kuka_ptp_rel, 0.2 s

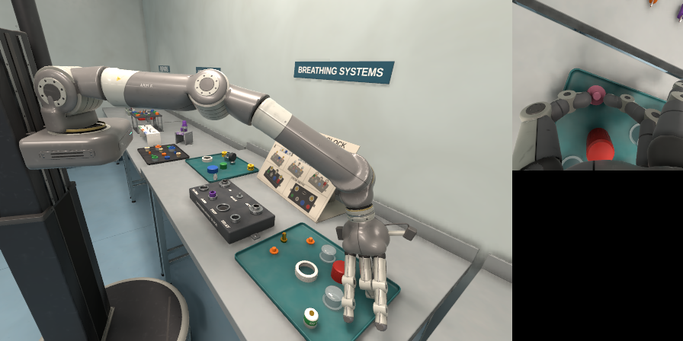R joints 18 84 -35 40 15 48 94, 762 -471 21, 19 -36 -91, -78 -62 8, 19, tips 0 -22 158, 30 125 157, 0 20 160, -30 125 157. Torso joints 850. Base. Camera 355 -786 487, 26 88 -39, 96 -27 4

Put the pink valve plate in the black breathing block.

PTP_REL {A1 0.22, A2 0.38, A3 -0.05, A4 -0.66, A5 -0.08, A6 0.25, A7 0.06}
GRIP(11.1)
SET_thumb({thumb_x 0.0, thumb_y 4.5, thumb_z 0.2})
SET_middle({middle_x 0.0, middle_y -4.8, middle_z -0.2})
